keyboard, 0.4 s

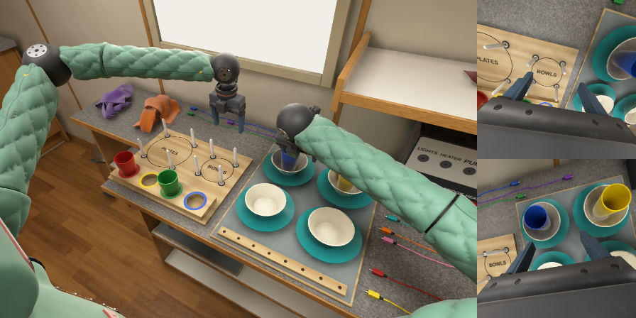R 171 579 626, 23 88 42, 88 0 -48, 88. L -50 574 769, 0 100 0, 87 0 -48, 88. Base. Camera 765, -2 69 72, 100 3 0

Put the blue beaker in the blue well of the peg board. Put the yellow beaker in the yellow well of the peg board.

R> d96 f6 s14 i6 l3 L> d71 r1 s18
